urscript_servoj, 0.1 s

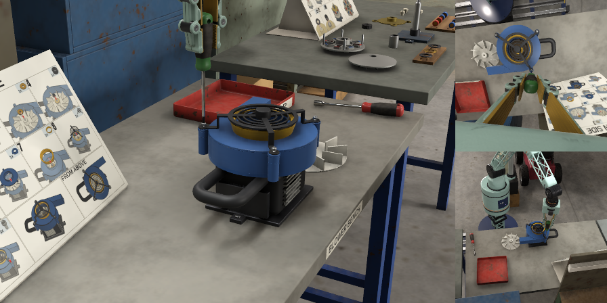R joints 4 31 90 0 58 -140, 829 -51 316, 0 0 -100, 69 72 0, 30. Torso joints 104. Base. Camera 817 1107 603, -3 -92 -40, -100 3 0
servoj([0.0650, 0.5473, 1.5772, 0.0046, 1.0177, -2.4421])
rq_move(211)
set_torso([0.104])
set_base([0.000, 0.000, 0.0000])

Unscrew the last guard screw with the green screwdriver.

servoj([0.0661, 0.5483, 1.5755, 0.0040, 1.0198, -2.8093])
rq_move(255)
